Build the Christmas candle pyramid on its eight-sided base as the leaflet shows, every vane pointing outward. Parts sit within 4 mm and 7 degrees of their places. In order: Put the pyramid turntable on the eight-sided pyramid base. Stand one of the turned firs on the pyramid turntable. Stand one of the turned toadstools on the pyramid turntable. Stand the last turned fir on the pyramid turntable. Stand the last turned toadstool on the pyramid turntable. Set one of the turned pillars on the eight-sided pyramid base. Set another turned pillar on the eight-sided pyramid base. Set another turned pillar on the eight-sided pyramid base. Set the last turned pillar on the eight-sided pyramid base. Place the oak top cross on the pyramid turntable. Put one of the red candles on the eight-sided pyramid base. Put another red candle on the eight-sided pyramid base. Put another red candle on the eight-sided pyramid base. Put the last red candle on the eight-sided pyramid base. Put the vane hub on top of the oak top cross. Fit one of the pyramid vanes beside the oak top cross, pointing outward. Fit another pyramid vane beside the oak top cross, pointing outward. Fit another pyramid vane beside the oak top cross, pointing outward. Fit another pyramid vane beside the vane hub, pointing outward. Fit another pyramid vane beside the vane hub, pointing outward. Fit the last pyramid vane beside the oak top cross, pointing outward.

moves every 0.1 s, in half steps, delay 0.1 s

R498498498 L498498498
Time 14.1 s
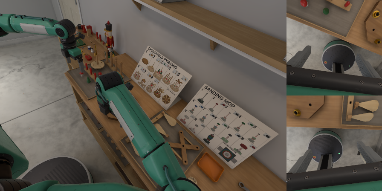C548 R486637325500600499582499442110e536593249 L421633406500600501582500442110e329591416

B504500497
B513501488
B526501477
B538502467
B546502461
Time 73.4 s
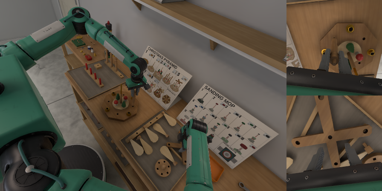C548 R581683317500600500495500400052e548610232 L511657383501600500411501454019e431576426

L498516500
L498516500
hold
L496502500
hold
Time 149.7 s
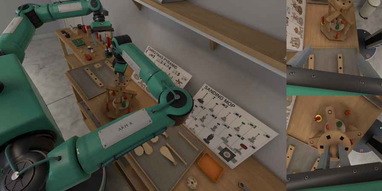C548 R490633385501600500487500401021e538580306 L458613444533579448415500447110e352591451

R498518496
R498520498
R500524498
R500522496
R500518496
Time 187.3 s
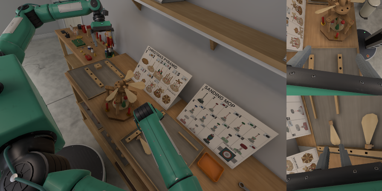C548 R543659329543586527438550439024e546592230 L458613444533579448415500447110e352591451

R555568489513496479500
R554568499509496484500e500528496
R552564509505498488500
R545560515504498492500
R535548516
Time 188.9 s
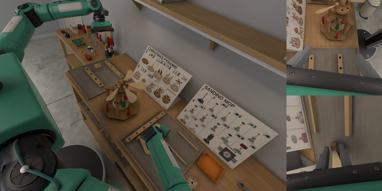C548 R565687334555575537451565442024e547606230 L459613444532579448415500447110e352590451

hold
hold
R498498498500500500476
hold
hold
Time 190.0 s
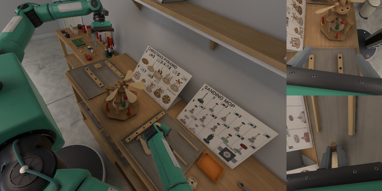C548 R565684334555575537451565442013e547605230 L458613444532579448415500447110e352590451

R492442504e500474498 Le504500500
R490438507500500502500
R485434513498502502500
R479432517498502504500
R471432524498502504500
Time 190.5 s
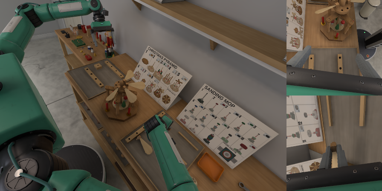C548 R562667336554576536450564441013e547599228 L458613444532579448415500447110e352590451

R464430530496502506500
R454432539496502508500e511458555
R445434547495502510500e510452571
R439436555493504512500
R435438556493504512500
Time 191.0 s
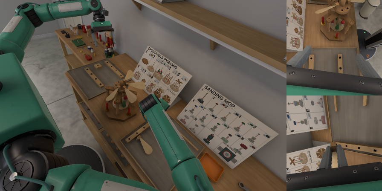C548 R551650347550581532444558440013e549589239 L458613444532579448415500447110e352590451

R431438558493504512500
R431440556493504514500
R429440556493504516500e491456588
R427442556493504516500e485454589
R423446554491504518500
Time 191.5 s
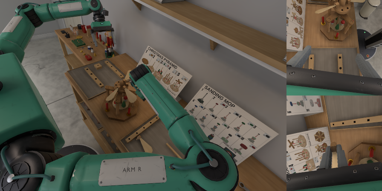C548 R532634363540589524435546439013e549578263 L458613444532579448415500447110e352590451

R421448552491504520500
R419450552491504522500
R417452549489504523500
R413454547489504525500
R411458547489504525500e465484582
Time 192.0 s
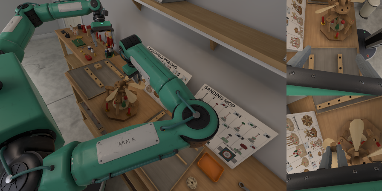C548 R511620377523597513426526438013e543569286 L458613444532579448415500447110e352590451

R411472547489506525500e463490580
R413488545489504525500e466504578
R426518540491504524500e476524567
R442548531493502520500e485536555
R463568516495502512500
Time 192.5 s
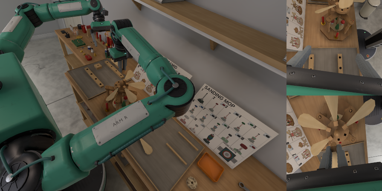C548 R488619390501600502420502440013e534568306 L458613444533579448415500447110e352590451

R482572507498502506500
R492560502
R496542498
R498520496
hold
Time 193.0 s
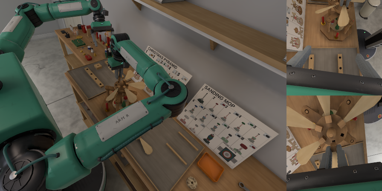C548 R485634392497600500420497441013e534577312 L458613444533579448415500447110e352590451

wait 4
R502498496
hold
R500498496
hold
hold
R498500498502498504500
R498504498502498508500
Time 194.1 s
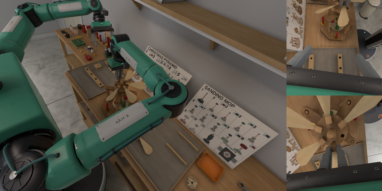C548 R485634392497600500420497441013e534577312 L458613444533579448415500447110e352590451

R500508498502498506500
R500512498
R500514496
R498514496
R500514496
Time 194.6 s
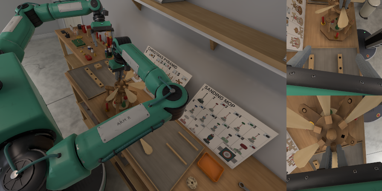C548 R485637392493600501421495439013e535580311 L458613444533579448415500447110e352590451

R500512498
R500506498
hold
hold
R500500496500500500510
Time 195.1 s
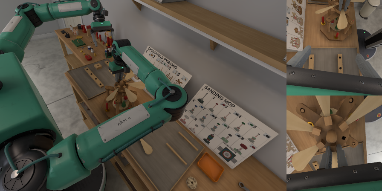C548 R484640392493600501421495439013e536581311 L458613444533579448415500447110e351590451

R500500496500500500508
hold
hold
R500488498
R500474496
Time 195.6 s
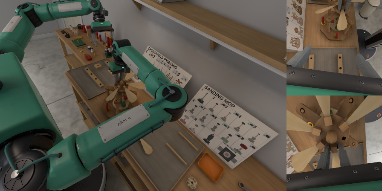C548 R484640392493600501421495439021e536582311 L458613444533579448415500447110e352590451

R504456492500500502500
R513436487498500506500
R528436470491498518503
R543454446482494533500
R558480429476492541500
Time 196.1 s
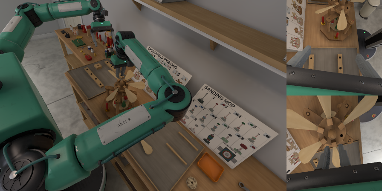C548 R487628389487599498421488439023e537578308 L458613444533579448415500447110e352590451

R570500424476492541500
R574518428480492535500e531548446
R576528436484494527500
R577536442489496517500
R579540444491496512500
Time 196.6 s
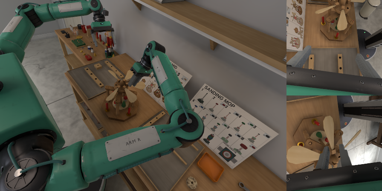C548 R506629371456587478436452440024e546590292 L458613444532579448415500447110e351590451

R581544446493496512500e514530461
R581544448493498510500e510510467
R579546446493498510500e508506468
R573548446493496510500e505504476
R563554445494496508500e503504476
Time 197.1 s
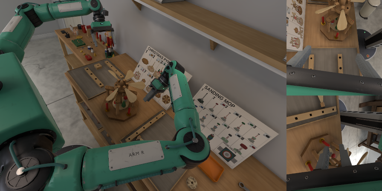C548 R527641357447580471443441442024e550596280 L458613444532579448415500447110e351590451

R551558445496498508500e505518476
R535564444496498508500e506530472
R517568445496498506500
R501572448496498504500
R488568455498498502500
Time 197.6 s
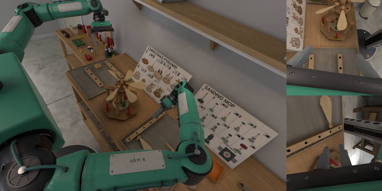C548 R539655344442574466449435444024e552601272 L458613444533579448415500447110e351590451

R476564459498498502500
R468562462
R462558466
R460554470
R461546474
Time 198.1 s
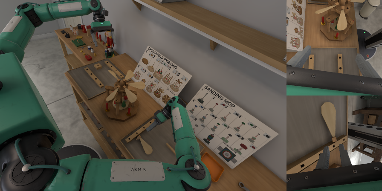C548 R533675332441572464452432444024e552609264 L458613444533579448415500447110e351590451

R469536480
R481522487e500504500
R490508493e500502502
Re500502504
hold
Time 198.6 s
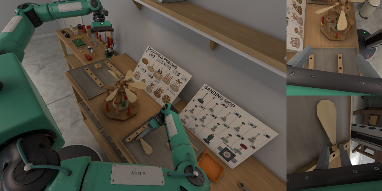C548 R526684328441572464451432445024e552613260 L458613444532579448415500447110e352590451

hold
hold
hold
R498498500
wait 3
R492508496500498502500
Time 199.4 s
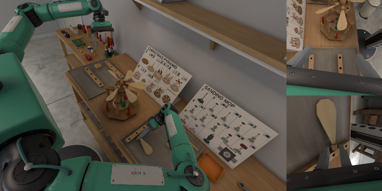C548 R526683328441572464451432445024e552613260 L458613444532579448415500447110e351590451

R484514493
R482518491500498502500
R485516489
R490510491
R496502496502500498476
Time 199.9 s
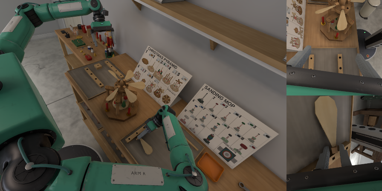C548 R523687327440571463453432444024e552615260 L458613444533579448415500447110e351590451

hold
R500498498500500500500
hold
R498496500
R498484500
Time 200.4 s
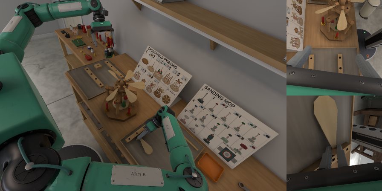C548 R523688327441572463453432444013e552615260 L458613444533579448415500447110e351590451

R498470498
R498456500500502500500
R496446502500504498500
R492438506502510496500e503468490
R485432511502516496500
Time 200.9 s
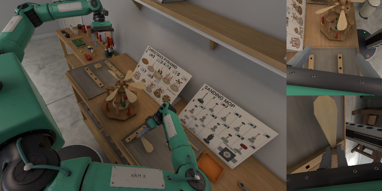C548 R522681327440572464452432444013e552611258 L458613444532579448415500447110e351590451

R477426521502528492500
R470424530505538488500
R460424538505552484500
R453424545503560482500
R453426549501564480500e497452482
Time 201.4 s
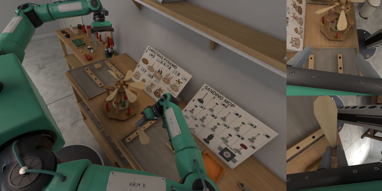C548 R516660334441579484431440460013e552602251 L458613444532579448415500447110e352590451

R455428552499564480500e496444496
R457428554497564480500
R457428554493564480500
R461422556491564481500
R461424556489564483500
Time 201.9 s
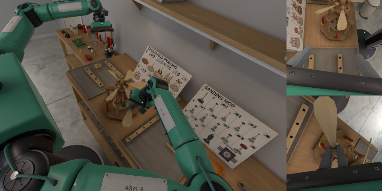C548 R504641349458590514411456510013e550586251 L458613444532579448415500447110e352590451

R461424558487564483500e474402573
R463426560485564485500
R463426560483564487500
R463428558483562489500
R463438556480562491500
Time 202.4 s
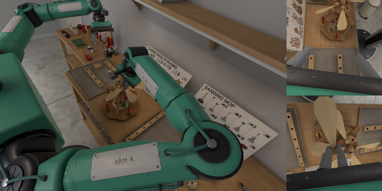C548 R494621365483597519428475564013e542561270 L458613444532579448415500447110e352590451

R461454554478562493500
R461484552478560497500
R463514550482556499500e443468587
R474544537486544499500
R483566521492528500500
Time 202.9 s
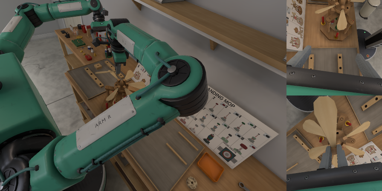C548 R484613380496600505473494596013e526544294 L458613444533579448415500447110e352590451

R491576510496516502500
R496574504498508502500
R498560500
R498540498500502500500
R498518496
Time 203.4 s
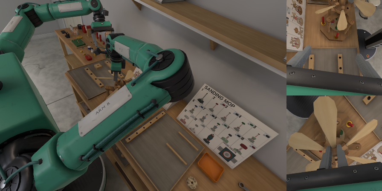C548 R482631384496600500488499599013e524549305 L458613444532579448415500447110e352590451

R498504496
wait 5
R500498496
hold
hold
hold
R502502496498498502500
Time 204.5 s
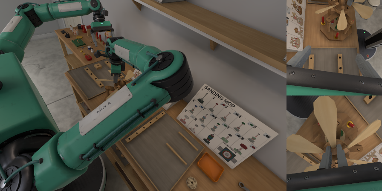C548 R481634384496600500489499599013e524550305 L458613444533579448415500447110e352590451

R502508496496498506500
R502512496
R500514496
R498514496
R498514496
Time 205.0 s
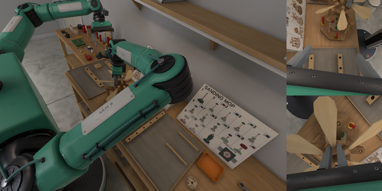C548 R482637384494600498488501599013e526553306 L458613444532579448415500447110e352590451

R500514496
R500514496
hold
hold
hold
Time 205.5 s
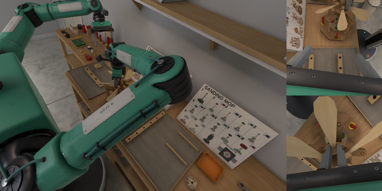C548 R482640384494600498488501599013e526554307 L458613444533579448415500447110e352590451

R500498498500500500510
R500500498500500500508
hold
hold
hold
R500488496
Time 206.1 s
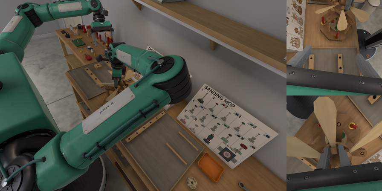C548 R482640384494600498488501599021e526554307 L458613444533579448415500447110e352590451

R500472496502500500539
R507452490
R513434477
R523434451500500498500
R534450424
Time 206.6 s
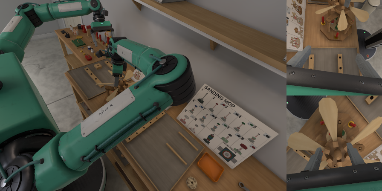C548 R483631382494600499488501599060e526550302 L458613444533579448415500447110e352590451

R539462408500498498500
R543466404500500496500e522484401
R544466402500500496500e518488397
R542466402500500498540e518496395
R544470400500500498540
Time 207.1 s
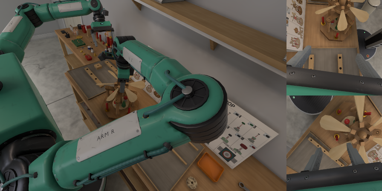C548 R494620359496600500488500599060e532545276 L458613444533579448415500447110e352590451

R546478400500500496540
R544494402498500496525
R541512410498500496500
R532526434
R516532465500500498500
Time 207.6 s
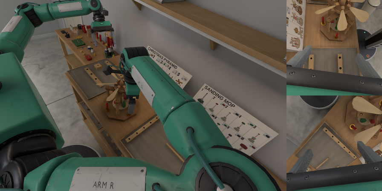C548 R505617334499600500487500599110e536550247 L458613444533579448415500447110e352590451

R505526488
hold
hold
hold
hold
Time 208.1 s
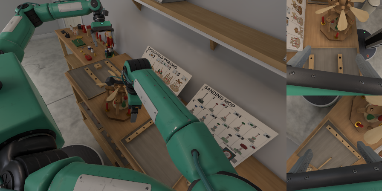C548 R507622330500600500487500599110e538554243 L458613444532579448415500447110e352590451

hold
hold
hold
hold
hold
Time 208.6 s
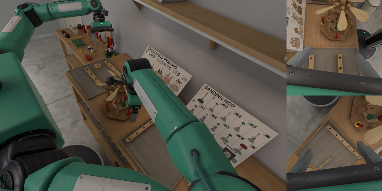C548 R507622330500600500487500599110e538554243 L458613444533579448415500447110e352590451

hold
hold
hold
hold
hold
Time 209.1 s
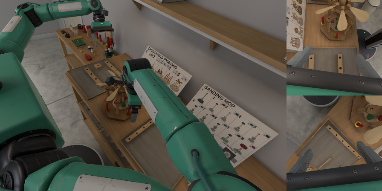C548 R507622330500600500487500599110e538554243 L458613444533579448415500447110e352590451

done
